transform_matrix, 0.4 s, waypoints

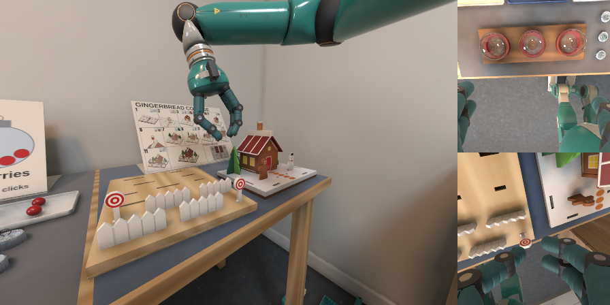R 457 -238 158, -26 -20 -95, -13 -96 24, 17, tips 0 -17 146, 12 16 147, -12 16 147. L 355 323 296, 0 0 -100, 0 -100 0, 126, tips 0 75 145, 12 -74 147, -12 -74 147. Base. Head -34 10. Camera 168 -52 172, 81 -55 -18, -56 -83 0
right matrix: 0.958 -0.130 -0.256 0.457 -0.184 -0.962 -0.202 -0.238 -0.220 0.240 -0.945 0.158; gripper: 0.017; thumb: 0.000 -0.017 0.146; index: 0.012 0.016 0.147; middle: -0.012 0.016 0.147
left matrix: 1.000 0.000 0.000 0.355 0.000 -1.000 0.001 0.323 0.000 -0.001 -1.000 0.296; gripper: 0.126; thumb: 0.000 0.075 0.145; index: 0.012 -0.074 0.147; middle: -0.012 -0.074 0.147
base: 0.000 0.000 0.000
head: -0.598 0.177

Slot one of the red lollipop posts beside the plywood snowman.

right matrix: 0.956 0.283 -0.081 0.453 0.243 -0.914 -0.326 -0.145 -0.166 0.292 -0.942 0.143; gripper: 0.016; thumb: 0.000 -0.018 0.145
left matrix: 1.000 0.000 0.000 0.355 0.000 -1.000 0.000 0.323 0.000 0.000 -1.000 0.296
head: -0.600 0.179
